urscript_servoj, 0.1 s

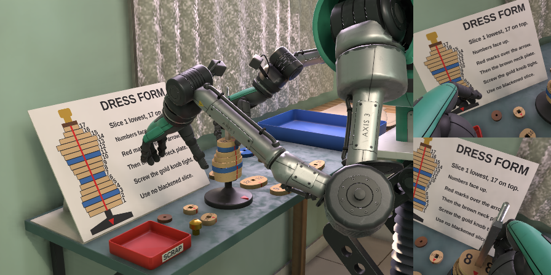R joints 73 27 -90 118 30 -72 103, 412 95 158, -2 39 -92, 100 4 -1, 24, tips 15 19 124, 15 71 125, 7 44 66, -10 42 59, -22 40 53. L joints -15 28 32 132 59 -82 11, 372 312 173, 1 -39 -92, -100 -1 0, 96, tips 15 12 123, 21 -106 124, 4 -106 125, -13 -107 122, -28 -104 102. Torso joints 280. Camera -295 1054 496, 60 -75 -27, -78 -62 -2
servoj([1.2807, 0.4705, -1.5640, 2.0620, 0.5245, -1.2505, 1.7962]) # right
rq_move(191) # right
set_thumb([0.015, 0.019, 0.124]) # right
set_index([0.015, 0.071, 0.125]) # right
set_middle([0.007, 0.044, 0.066]) # right
set_ring([-0.010, 0.042, 0.059]) # right
set_little([-0.022, 0.040, 0.053]) # right
servoj([-0.2592, 0.4968, 0.5515, 2.3092, 1.0373, -1.4362, 0.1891]) # left
rq_move(0) # left
set_thumb([0.015, 0.012, 0.123]) # left
set_index([0.021, -0.106, 0.124]) # left
set_middle([0.004, -0.106, 0.125]) # left
set_ring([-0.013, -0.107, 0.122]) # left
set_little([-0.028, -0.104, 0.102]) # left
set_torso([0.280])

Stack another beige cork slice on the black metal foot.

servoj([1.2809, 0.4738, -1.5643, 2.0648, 0.5270, -1.2445, 1.7892]) # right
rq_move(230) # right
set_thumb([0.016, 0.025, 0.124]) # right
set_index([0.016, 0.065, 0.125]) # right
set_little([-0.021, 0.040, 0.054]) # right
